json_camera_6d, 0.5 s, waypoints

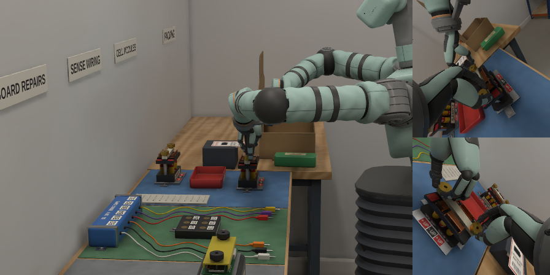R 138 34 2160, 2 98 21, -100 3 -2, 6, tips 6 32 102, 20 55 105, 4 45 103. L 129 56 2055, 2 98 21, -8 21 -97, 12, tips 18 -26 103, 20 -48 103, 6 -53 104. Base. Camera 588, -2 -98 -21
{"right": {"position": [0.138, 0.034, 2.160], "rotation": [0.025, 0.211, -0.977, -0.999, 0.026, -0.020], "gripper": 0.006, "thumb": [0.006, 0.032, 0.102], "index": [0.020, 0.055, 0.105], "middle": [0.004, 0.045, 0.103]}, "left": {"position": [0.129, 0.056, 2.055], "rotation": [0.997, -0.004, -0.082, -0.080, 0.210, -0.975], "gripper": 0.012, "thumb": [0.018, -0.026, 0.103], "index": [0.020, -0.048, 0.103], "middle": [0.006, -0.053, 0.104]}, "base": [0.000, 0.000, 0.000]}

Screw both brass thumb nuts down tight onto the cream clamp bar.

{"right": {"position": [0.137, 0.034, 2.154], "rotation": [0.018, 0.208, -0.978, -1.000, 0.027, -0.013], "gripper": 0.035, "thumb": [0.015, 0.015, 0.104], "index": [0.020, 0.062, 0.105], "middle": [0.005, 0.062, 0.105]}, "left": {"position": [0.125, 0.055, 2.054], "rotation": [0.997, -0.002, -0.082, -0.080, 0.208, -0.975], "gripper": 0.022, "thumb": [0.017, -0.020, 0.104], "index": [0.020, -0.055, 0.103], "middle": [0.006, -0.060, 0.104]}, "base": [0.000, 0.000, 0.000]}
